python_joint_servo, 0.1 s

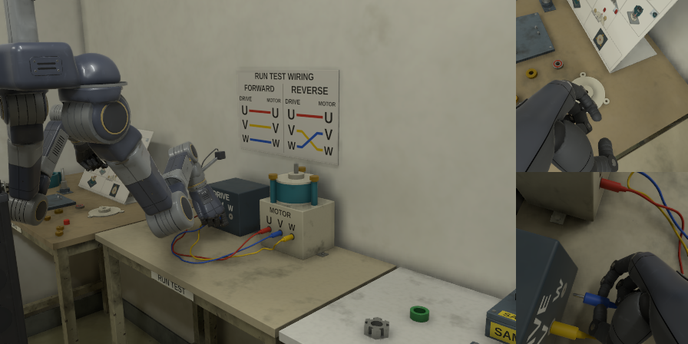R joints -14 38 -35 71 -1 -100 151, 533 12 810, 42 39 -82, -9 -88 -46, 2, tips 18 34 106, 21 57 108, 7 46 63, -10 43 55, -22 42 51. L joints 81 19 -41 126 19 -104 71, 388 398 948, 51 -38 -77, -17 -92 35, 13, tips 17 -27 106, 17 -67 108, 6 -44 74, -10 -40 66, -21 -39 60. Torso joints 571. Base. Camera -358 -1161 1299, 65 72 -22, 74 -68 -3
right.servo_j([-0.236, 0.658, -0.606, 1.241, -0.009, -1.741, 2.629])
right.gripper.move(0.002)
right.move_thumb(0.018, 0.034, 0.106)
right.move_index(0.021, 0.057, 0.108)
right.move_middle(0.007, 0.046, 0.063)
right.move_ring(-0.010, 0.043, 0.055)
right.move_little(-0.022, 0.042, 0.051)
left.servo_j([1.409, 0.330, -0.723, 2.195, 0.334, -1.812, 1.231])
left.gripper.move(0.013)
left.move_thumb(0.017, -0.027, 0.106)
left.move_index(0.017, -0.067, 0.108)
left.move_middle(0.006, -0.044, 0.074)
left.move_ring(-0.010, -0.040, 0.066)
left.move_little(-0.021, -0.039, 0.060)
torso.move(0.571)
base.move(0.000, 0.000, 0.000)

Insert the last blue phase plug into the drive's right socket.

right.servo_j([-0.254, 0.702, -0.577, 1.175, 0.030, -1.760, 2.626])
right.gripper.move(0.000)
right.move_thumb(0.019, 0.045, 0.101)
right.move_index(0.021, 0.046, 0.102)
right.move_ring(-0.010, 0.044, 0.055)
right.move_little(-0.022, 0.041, 0.051)
left.move_index(0.017, -0.068, 0.108)
left.move_middle(0.006, -0.043, 0.074)
